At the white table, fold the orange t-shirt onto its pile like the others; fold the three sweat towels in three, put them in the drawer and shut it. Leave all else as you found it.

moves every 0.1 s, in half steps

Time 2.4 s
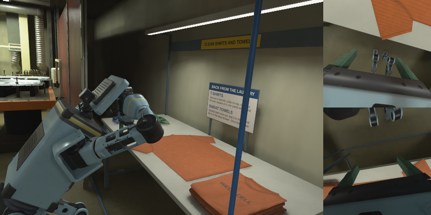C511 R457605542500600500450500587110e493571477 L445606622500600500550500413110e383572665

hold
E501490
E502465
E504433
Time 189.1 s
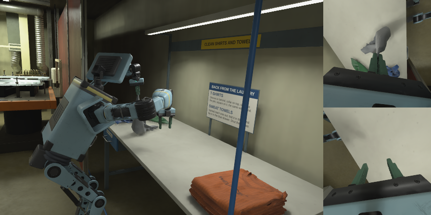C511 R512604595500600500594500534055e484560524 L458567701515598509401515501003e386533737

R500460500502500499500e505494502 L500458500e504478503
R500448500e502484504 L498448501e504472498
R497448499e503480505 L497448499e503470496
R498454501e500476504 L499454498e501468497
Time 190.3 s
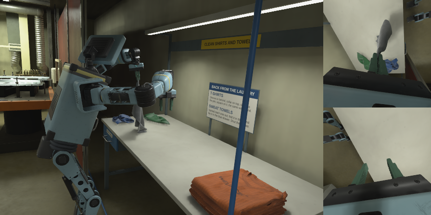C511 R512574595502600501594498534055e483543526 L457537701517598510401517501003e385511734

R498458501e487460505 L500458500e492458484
R500462500e486464508 L500462500e490462481
R500470500e484470508 L503472501e491468480
R502484499498500501500e482474509 L506484503498500501500e490474478
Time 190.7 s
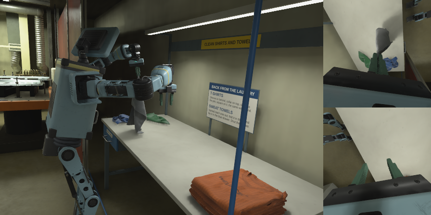C511 R512567594502600501594498534055e480535528 L457529701517598510401517501003e382503730

R503500501497500504500e489492513 L507500505497500504500e499492485
R503508501e498506510 L506508503e506506494
R501510502
L500496500
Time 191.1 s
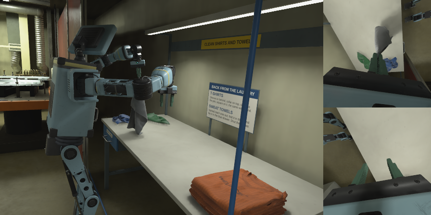C511 R512569595499600500594501534055e478535530 L458531702515599509401515501003e383503728

hold
hold
E497498
E479484
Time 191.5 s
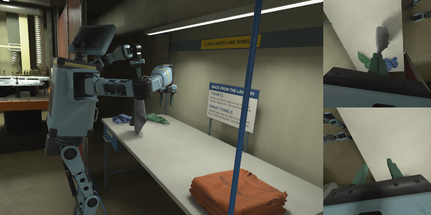C511 R512568595500600500594500534055e478535529 L458530702515598509401515501003e383502728

E451463
L499496498500500500500 E425444
E417438
E431448
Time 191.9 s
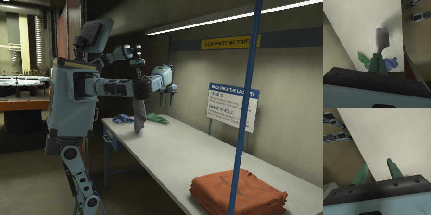C511 R512568595500600500594500534055e478535529 L458530702515598509401515501003e383502728

hold
hold
hold
hold
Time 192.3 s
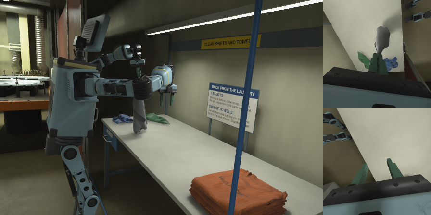C511 R512568595500600500594500534055e478535529 L458530702515598509401515501003e383502728

hold
hold
hold
hold
